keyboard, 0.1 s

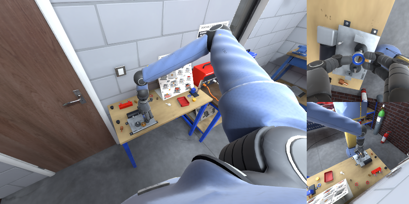R -70 724 536, 0 100 1, 64 1 -77, 26, tips 0 -26 158, 15 24 161, -15 23 160. Base. Camera 815, 0 72 69, 100 0 0

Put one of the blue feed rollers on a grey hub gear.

> d2 f5 s1 x15
